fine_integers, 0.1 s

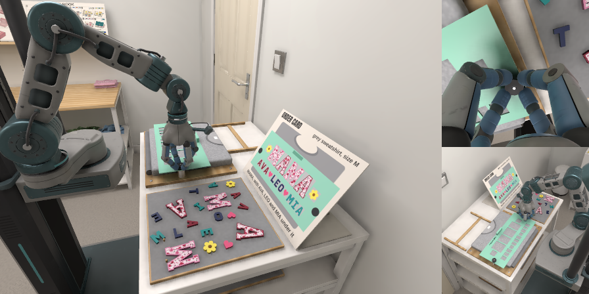R 373 -105 68, 0 0 -100, -93 -37 0, 20, tips 0 -19 156, 17 0 157, 0 20 157, -23 0 158. Base. Camera 308 -775 507, 26 83 -49, 96 -28 2
37262,-10458,6815,25967,-17629,-13,2023,0,-1906,15624,1743,0,15672,0,2017,15722,-2290,0,15779,0,0,0

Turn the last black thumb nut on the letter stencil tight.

37236,-10233,6804,25957,-17668,0,2275,0,-2106,15623,1943,0,15672,0,2217,15722,-2490,0,15779,-3,0,4
